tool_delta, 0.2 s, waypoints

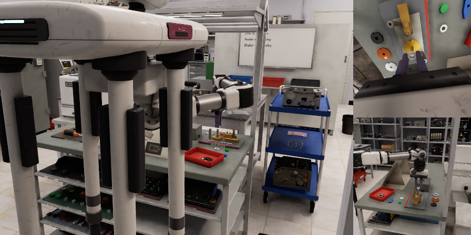R 217 419 1478, 0 100 -1, -42 -1 -91, 21. Base. Camera 514, 0 25 97, 100 -1 0

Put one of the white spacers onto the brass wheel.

R500500506501499499479 B500500500
